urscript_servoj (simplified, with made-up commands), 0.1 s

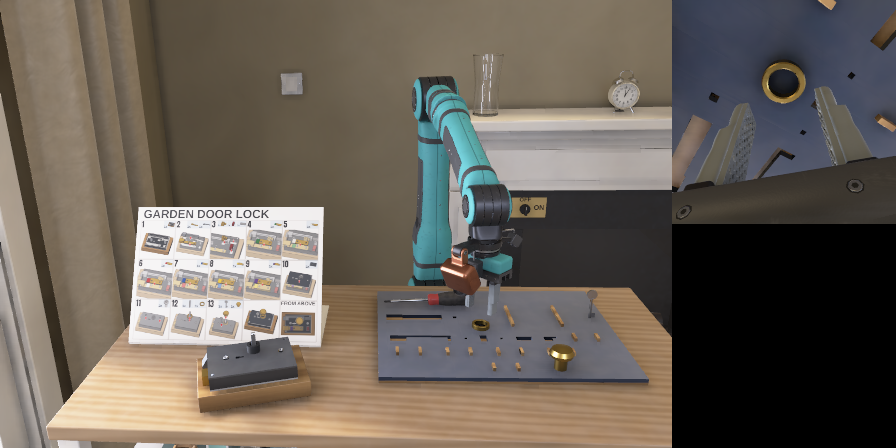R joints -8 -7 116 0 70 51, 565 68 69, 0 -1 -100, 68 73 0, 46. Camera 1789 -126 681, -94 -9 -33, -8 100 -3
servoj([-0.1358, -0.1177, 2.0304, -0.0067, 1.2262, 0.8853])
rq_move(148)

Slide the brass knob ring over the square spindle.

servoj([-0.1410, -0.1138, 2.0458, 0.0024, 1.2083, 0.8837])
